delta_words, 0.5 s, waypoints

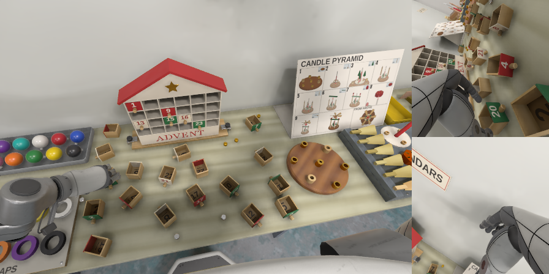R 224 77 501, 0 100 0, -18 0 98, 104, tips 9 -10 133, 25 112 135, 7 113 135, -11 113 131. L -328 604 283, -20 83 52, -93 0 -36, 34, tips 13 -16 134, 16 -85 136, 7 -47 80, -11 -43 72. Base. Camera 658, 0 80 60, 100 0 0

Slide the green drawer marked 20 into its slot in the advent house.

R right 0 tipaway 0 L down 22 tipaway 0 close 24t501491500i500514499m500500499r500500498 B500500500
